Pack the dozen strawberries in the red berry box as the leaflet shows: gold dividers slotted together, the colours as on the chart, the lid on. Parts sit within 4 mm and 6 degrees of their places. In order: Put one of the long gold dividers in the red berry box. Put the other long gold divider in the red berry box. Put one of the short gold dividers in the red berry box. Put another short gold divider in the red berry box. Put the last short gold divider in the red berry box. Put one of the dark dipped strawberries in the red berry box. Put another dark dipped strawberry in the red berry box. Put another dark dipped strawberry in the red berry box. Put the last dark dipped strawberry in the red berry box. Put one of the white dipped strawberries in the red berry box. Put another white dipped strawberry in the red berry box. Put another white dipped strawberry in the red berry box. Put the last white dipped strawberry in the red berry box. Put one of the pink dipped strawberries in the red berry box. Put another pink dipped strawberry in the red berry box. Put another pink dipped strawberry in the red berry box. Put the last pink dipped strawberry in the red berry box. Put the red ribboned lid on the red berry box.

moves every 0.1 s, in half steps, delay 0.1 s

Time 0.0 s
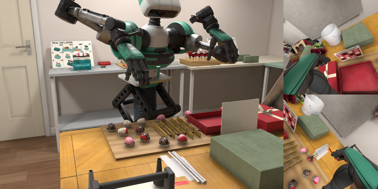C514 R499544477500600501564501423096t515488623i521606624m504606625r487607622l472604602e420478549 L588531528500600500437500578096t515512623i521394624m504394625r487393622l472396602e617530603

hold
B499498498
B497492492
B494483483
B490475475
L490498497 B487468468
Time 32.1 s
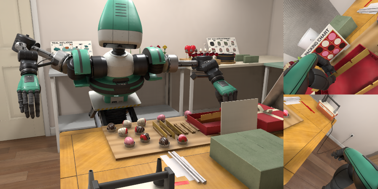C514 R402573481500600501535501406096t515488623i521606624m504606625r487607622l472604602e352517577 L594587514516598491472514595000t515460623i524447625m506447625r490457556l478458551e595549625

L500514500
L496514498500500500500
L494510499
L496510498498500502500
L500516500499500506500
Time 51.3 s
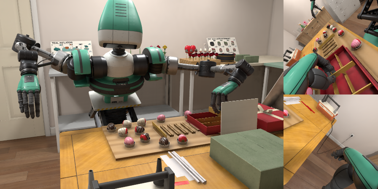C514 R402573481500600501535501406096t515488623i521606624m504606625r487607622l472604602e352517577 L587588519493599489595510529000t515460624i523447625m506447625r490457556l478458551e595555608

L498512504
L498510504
L500512502504500502500
L500516500508500503500
L500520498510500503500
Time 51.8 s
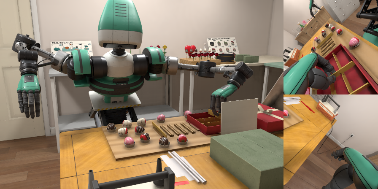C514 R402573481500600501535501406096t515488623i521606624m504606625r487607622l472604602e352517577 L587591520493599491595510529000t515460624i523447625m506447625r490457556l478458551e595556607

L500524496508500503500
L502526498506500501500
L502526498
L500516500
hold
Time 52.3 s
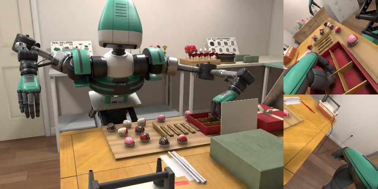C514 R402573481500600501535501406096t515488623i521606624m504606625r487607622l472604602e352517577 L587597519491600496595510530000t515460624i523447625m506447625r490457556l478458551e595558605

hold
hold
Lt500495498i499503499m500503499
L500498500t500499500i500501500m500501500
Lt500501500i500499500m500499500
Lt500501500i500498500m500498500
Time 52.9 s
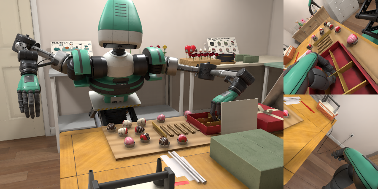C514 R402573481500600501535501406096t515488623i521606624m504606625r487607622l472604602e352517577 L587597519491600496595509530000t515461624i523447625m506447625r490457556l478458551e595558605

Lt500502500i500497500m500497500
L500496500t500502500i500497500m500497500
L500482500t500505500i500495500m500495500r500501502l500501501
L494466499m500495500r500502506l501502505
L461452487t500504500i500497500r500501505l500501504e501484492
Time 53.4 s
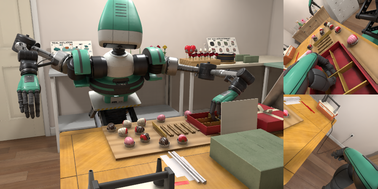C514 R402573481500600501535501406096t515488623i521606624m504606625r487607622l472604602e352517577 L587595519491600496595509530008t515465624i523441625m506441625r490458557l478459551e595557605

L422452475i500498500r500501503l501502504
L391466463r500500502l501501504
L374488458500500502500r500500502l501500504
L368498457r500500502
L366500457502500502500r500500502e487508447
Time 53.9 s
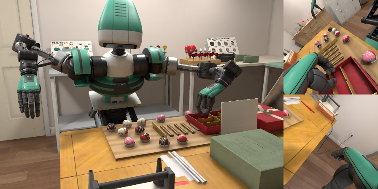C514 R402573481500600501535501406096t515488623i521606624m504606625r487607622l472604602e352517577 L564587512492600496595509530014t515468624i523439625m506439625r490459563l479461558e594558598

L366500457r500500502l500500501e483506439
L366498455e476506434
L368502457r500501501e472510430
L376508460r500501501e468510430
L409532470e474518450
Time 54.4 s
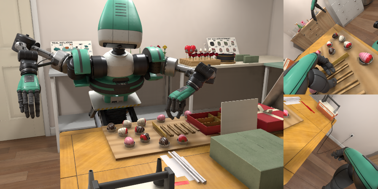C514 R402573481500600501535501406096t515488623i521606624m504606625r487607622l472604602e352517577 L530587501492600498595509530014t515468624i523439625m506439625r490459565l479461560e587560581

L444550481e482520473
L477552492
L492538499
L502520500500500500500
hold
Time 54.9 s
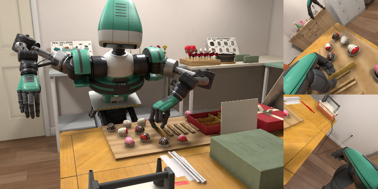C514 R402573481500600501535501406096t515488623i521606624m504606625r487607622l472604602e352517577 L520597498491600497595509530014t515468624i523439625m506439625r490460566l479461560e585564577

hold
hold
L498498500t500496500i500504500m500505500
L496498498
L496498498t500496500i500504500m500505500
Lt500496500i500504500m500505500
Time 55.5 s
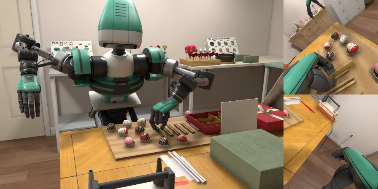C514 R402573481500600501535501406096t515488623i521606624m504606625r487607622l472604602e352517577 L520598497491600498595509530007t515464624i523442625m506443625r490460566l479461560e585564577

Lt500496500i500504500m500505500
Lt500496500i500504500m500505500
Lt500501500i500504500m500501500
Lt500497499i500500499m500502499
Lt501492497i499501499m500503498r500500498l500500498
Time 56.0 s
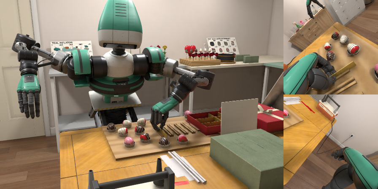C514 R402573481500600501535501406096t515488623i521606624m504606625r487607622l472604602e352517577 L520598497491600498595509530000t515463625i524447625m506447626r490460566l479461560e585563577

L500496502t501487495i499502498m500505497r500500497
L498490502t501489496i499504499r500500497l501500497
L498482500r500500497
L500472500t501491497m499506497r500500497l501499497
L504460502r500500497
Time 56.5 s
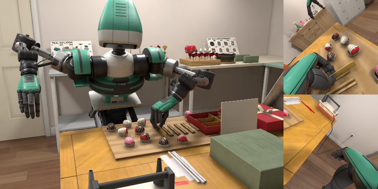C514 R402573481500600501535501406096t515488623i521606624m504606625r487607622l472604602e352517577 L519595498491600498595509530000t515460624i523447625m507447625r490460562l479461556e585563577

L523442508r500500497l500500498
L550434516498500500500r500499497l500500498
L587452529496500500500e528478550
L614480539496500498500r500499498l500499498e534484569
L628496541496500498500e533490578
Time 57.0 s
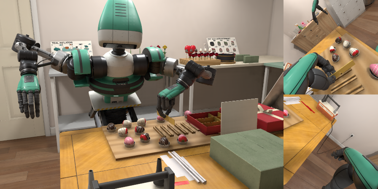C514 R402573481500600501535501406096t515488623i521606624m504606625r487607622l472604602e352516577 L532583501492600495595509530000t515460624i523447625m506448625r490459558l479460553e590558585

L630502541496500498500e526492572
L630500541496500498500r499499499l500499499e520490567
L624500542496500498500
L608504537
L587510531498500498500
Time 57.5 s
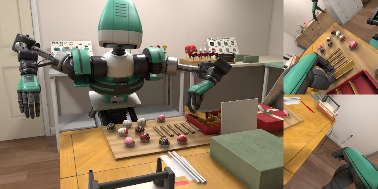C514 R402573481500600501535501406096t515488623i521606624m504606625r487607622l472604602e352517577 L564583512492599491595510529000t515460624i523447625m506448625r490458556l478458551e595556602

L558514519
L531516509
L510512503
hold
L500500500
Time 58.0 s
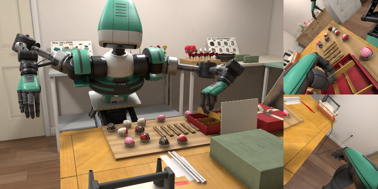C514 R402573481500600501535501406096t515488623i521606624m504606625r487607622l472604602e352517577 L574586515493599490595510529000t515460624i523447625m506448625r490458556l478458551e595556605

hold
hold
L502500500502508506500
L502502498503514510500
L502504498503512508500
L500506500
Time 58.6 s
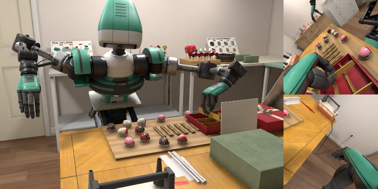C514 R402573481500600501535501406096t515488623i521606624m504606625r487607622l472604602e352517577 L575587515488599492596514523000t515460624i523447625m506448625r490458556l478458551e594557602

L498508502
L498512502
L498512504
L498512504
L498512504504500502500
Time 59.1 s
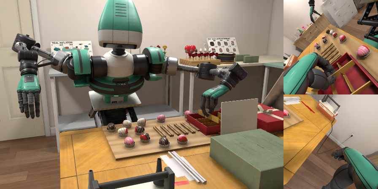C514 R402573481500600501535501406096t515488623i521606624m504606625r487607622l472604602e352517577 L574590515487599493596514523000t515460624i523447625m506448625r490458556l478458551e594558602

L500514500508500503500
L502520496510500503500
L502526496508500503500
L502526498506500501500
L500524500
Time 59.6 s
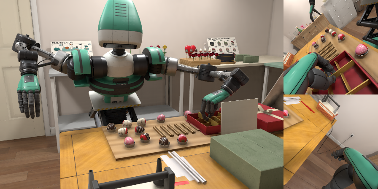C514 R402573481500600501535501406096t515488623i521606624m504606625r487607622l472604602e352517577 L575595515485599499596515524000t515460624i523447625m506448625r490458556l478458551e594560599

L500516500
hold
L500500500
Lt500491497m500505498r500499500
hold
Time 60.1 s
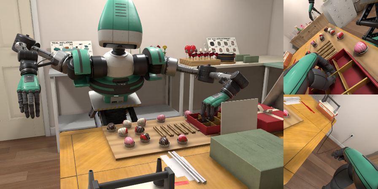C514 R402573481500600501535501406096t515488623i521606624m504606625r487607622l472604602e352517577 L574597515485599500596515524000t515460624i523447625m506448625r490458556l478458551e593560599

Lt500496499i500502499m500502499
L500498500t501500500i500501500m499500500r500501500
Lt500501500i500499500m499499500
Lt500501500i500498500m500498500
Lt500502500i500497500m500498500
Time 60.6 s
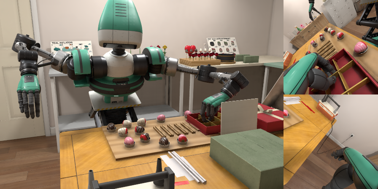C514 R402573481500600501535501406096t515488623i521606624m504606625r487607622l472604602e352517577 L575597515485599500596515524001t515462624i523445625m506446625r490459556l478458551e593560599

Lt500503500i500497500m500497500
L500492500t500505500i500495500m500493500r500500503l500501503e502490500
L500480500r500501503
L500462500i500497500r500501507l501503504
L498448500i500498500l501502503
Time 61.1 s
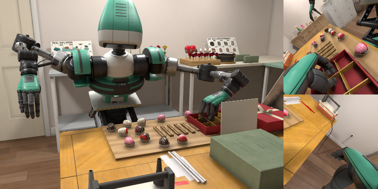C514 R402573481500600501535501406096t515488623i521606624m504606625r487607622l472604602e352517577 L575593515485599500596514524012t515467624i523440625m506439625r490460560l478460554e594559599

L498446500l501501503
L500458500r500500502
L500476500r500500502l500500502
Lr500500502
Ll500500502
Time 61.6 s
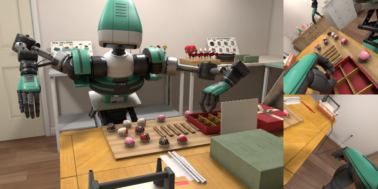C514 R402573481500600501535501406096t515488623i521606624m504606625r487607622l472604602e352517577 L574584515485599500596514524013t515467624i523439625m506439625r490460565l478461558e594557598

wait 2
Lt499502501i500498501
Lt499511502i499487503m499507494
Lt499526502i498471502m499518476
Lt500537499i495464498m500517460
Lt501533497i495470496m501509463
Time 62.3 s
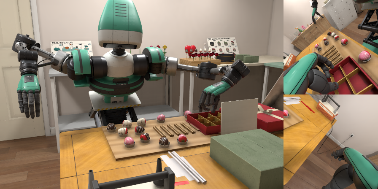C514 R402573481500600501535501406096t515488623i521606624m504606625r487607622l472604602e352517577 L574584515485599500596514524043t514492626i521410628m505457600r490460566l478461559e594557598

Li494484496m501499476
Lm500499489
hold
Lm500500498
Lt500499500i500506501
L489498489t500494501i500513502
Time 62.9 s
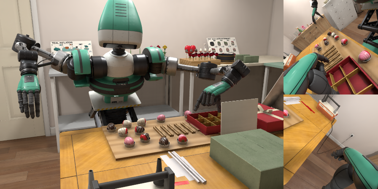C514 R402573481500600501535501406096t515488623i521606624m504606625r487607622l472604602e352517577 L574584515485599500596514524071t515512623i515395624m506457574r490460566l478461559e594557598

L472498474500498498500t500489501i500517501
L443500449500496496500t500485501i500514501
L419500425499492494500t500488500i500512500e481500439
L402500408499492492500t500489500i500512500e471498420
L395498402499490490500t500488500i500511500e462496411
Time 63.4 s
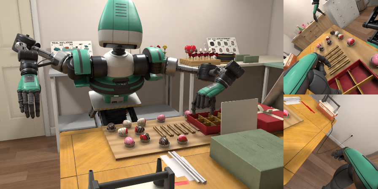C514 R402573481500600501535501406096t515488623i521606624m504606625r487607622l472604602e352516577 L562585503488599500596511527043t515495624i515418626m506456574r490460566l478461559e590557585

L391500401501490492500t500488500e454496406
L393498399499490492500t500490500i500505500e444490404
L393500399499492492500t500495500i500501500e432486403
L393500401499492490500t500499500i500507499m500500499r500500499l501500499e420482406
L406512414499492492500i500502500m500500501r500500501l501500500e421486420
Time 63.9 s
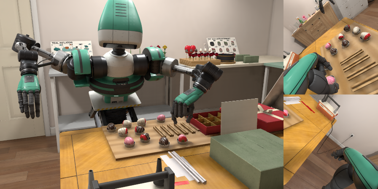C514 R402573481500600501535501406096t515488623i521606624m504606625r487607622l472604602e352517577 L536585478496600501594504534024t515481625i516427626m506456574r490460566l478461559e574554561

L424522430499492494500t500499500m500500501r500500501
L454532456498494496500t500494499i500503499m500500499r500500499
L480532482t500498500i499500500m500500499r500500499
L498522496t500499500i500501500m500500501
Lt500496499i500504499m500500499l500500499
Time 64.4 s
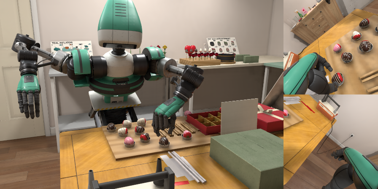C514 R402573481500600501535501406096t515488623i521606624m504606625r487607622l472604602e352517577 L522591466500600501592500538019t515478624i515431625m506457573r490460566l479461559e564555552

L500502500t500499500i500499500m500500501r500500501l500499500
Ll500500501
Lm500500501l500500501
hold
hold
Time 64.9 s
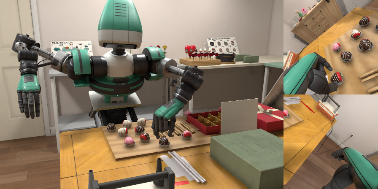C514 R402573481500600501535501406096t515488623i521606624m504606625r487607622l472604602e352517577 L522592466500600500592500539019t515477624i515430625m506457574r490460566l479461560e564555552

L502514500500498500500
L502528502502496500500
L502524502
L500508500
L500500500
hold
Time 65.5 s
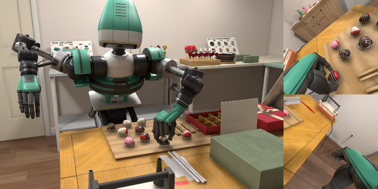C514 R402573481500600501535501406096t515488623i521606624m504606625r487607622l472604602e352517577 L523596466500600501592500540019t515477624i515429625m506457574r490460566l479461560e564557553

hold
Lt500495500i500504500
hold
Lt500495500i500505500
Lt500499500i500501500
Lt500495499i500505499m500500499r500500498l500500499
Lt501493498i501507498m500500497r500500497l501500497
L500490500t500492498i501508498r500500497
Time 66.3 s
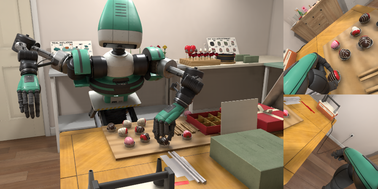C514 R402573481500600501535501406096t515488623i521606624m504606625r487607622l472604602e352517577 L523596466500600501592500540014t515474624i515432626m506457574r490460565l479461559e564557553

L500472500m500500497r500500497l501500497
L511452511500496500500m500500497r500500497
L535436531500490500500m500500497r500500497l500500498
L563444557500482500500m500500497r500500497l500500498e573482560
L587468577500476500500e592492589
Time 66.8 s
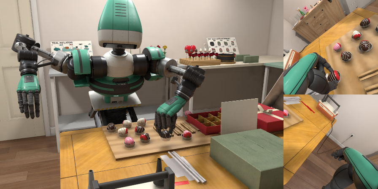C514 R402573481500600501535501406096t515488623i521606624m504606625r487607622l472604602e352517577 L527586469500600501590500544013t515473624i515433625m506457569r490460561l479461555e572553559

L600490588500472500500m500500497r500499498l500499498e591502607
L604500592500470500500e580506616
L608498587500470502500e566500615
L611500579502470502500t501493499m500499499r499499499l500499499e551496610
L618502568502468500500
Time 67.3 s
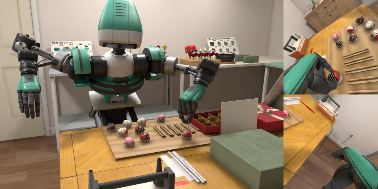C514 R402573481500600501535501406096t515488623i521606624m504606625r487607622l472604602e352517577 L552583491500600500576500565013t515473624i515433625m506456565r490459558l479460553e591553587

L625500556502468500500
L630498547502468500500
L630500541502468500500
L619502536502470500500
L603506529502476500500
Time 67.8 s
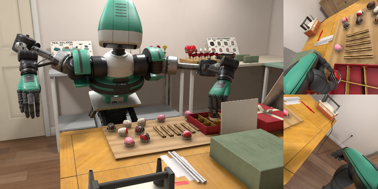C514 R402573481500600501535501406096t515488623i521606624m504606625r487607622l472604602e352517577 L584584504500600500555500584014t515473625i515433625m506456565r490459558l478459552e595552605

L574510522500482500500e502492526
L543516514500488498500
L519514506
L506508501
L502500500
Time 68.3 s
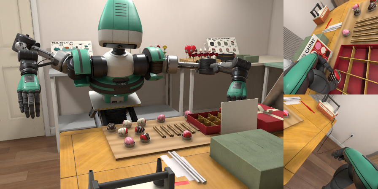C514 R402573481500600501535501406096t515488623i521606624m504606625r487607622l472604602e352517577 L598587508500600501544500590014t515473625i515433625m506456565r490459558l478459552e596552609

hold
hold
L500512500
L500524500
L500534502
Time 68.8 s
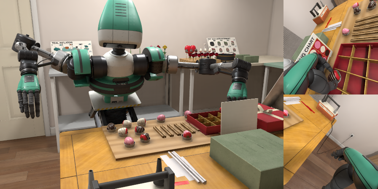C514 R402573481500600501535501406096t515488623i521606624m504606625r487607622l472604602e352517577 L598589508500600501545499589014t515473625i515433625m506456565r490459558l478459552e596552609

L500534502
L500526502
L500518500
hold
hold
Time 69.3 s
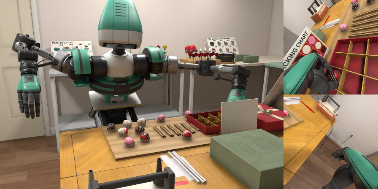C514 R402573481500600501535501406096t515488623i521606624m504606625r487607622l472604602e352517577 L598595508500600501545499590014t515473625i515433625m506456565r490459558l478459552e595553610

hold
Lt500496499i500504499
Lt500501500i500501500
Li500499500
L500496500t500501500i500498500
L500482500t500502500i500498500
L494466499i500498500
L461454495500496500500t500502500i500499500m500501503r500500502l500500502
L423450488500494500500m500501506r500500504l501502503
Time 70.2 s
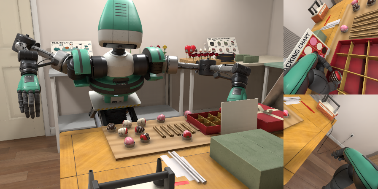C514 R402573481500600501535501406096t515488623i521606624m504606625r487607622l472604602e352517577 L597591507500600501544499590018t515476625i515430625m506456565r490459558l478459552e596552609

L390466485500492500500m500500506r500501503l501503503
L374484483500490500500m500500505r500500502l501502503e499496490
L366498481500490500500m500500502r500500502e498496478
L366500481498490502500m500500502r500500502l500500502e497498466
L366500481498490502500m500500502r500500502
